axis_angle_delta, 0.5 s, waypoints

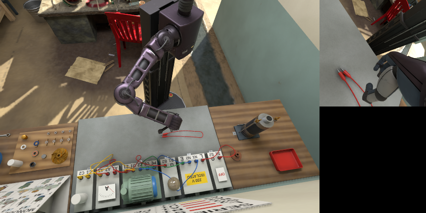R 325 -317 142, 27 2 -96, -87 42 -24, 21, tips 13 16 90, 14 62 92, 6 36 62, -8 34 55, -18 33 50. Base. Camera 501 -601 1026, -31 33 -89, 68 73 3

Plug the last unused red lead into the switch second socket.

position: 0.2 -0.2 -10.7; rotation: 0.14 -0.10 -0.99 2.6; gripper: 2.1; thumb: -0.1 0.0 0.0; index: 0.0 0.0 0.0; middle: 0.0 0.0 0.0; ring: 0.0 0.0 0.0; little: 0.0 0.0 0.0
